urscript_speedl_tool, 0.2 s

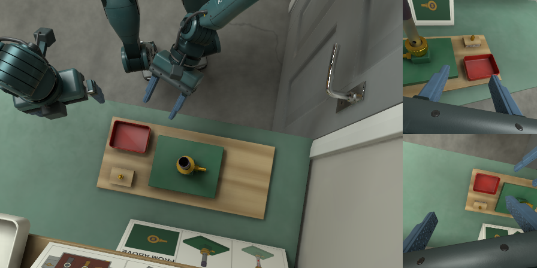R -256 710 166, 0 100 0, 97 0 23, 110. L -94 862 198, -44 61 -66, -84 -1 55, 64. Base. Camera 1016, 0 99 15, 100 0 0

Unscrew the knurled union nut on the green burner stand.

speedl(in_tool([0.000, 0.000, 0.000, 0.00, 0.00, 0.00]), a=5) # right
rq_move(0) # right
speedl(in_tool([-0.029, -0.225, 0.127, 0.79, 0.77, -0.47]), a=5) # left
rq_move(107) # left
set_base([0.000, 0.000, 0.00])
